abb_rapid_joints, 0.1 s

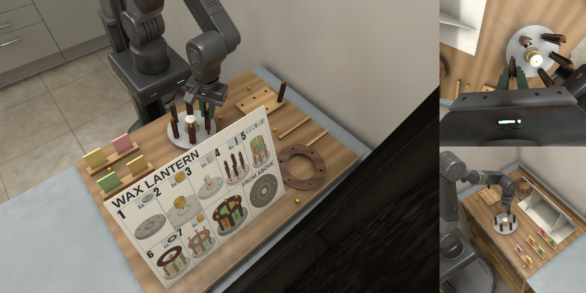R joints -5 29 96 0 55 64, 494 -31 138, -1 0 -100, -86 -51 1, 15. Torso joints 462. Base. Camera 944 -339 760, -44 35 -83, 61 79 1
MoveAbsJ [-4.5,29.3,96.4,0.0,54.6,64.1], vmax, fine, tool0;
g_MoveTo 15.1;
Set_torso [462.4];
Set_base [0.0,0.0,0.0];

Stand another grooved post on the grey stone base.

MoveAbsJ [-4.5,29.4,96.8,0.0,53.7,64.1], vmax, fine, tool0;
g_MoveTo 8.1;
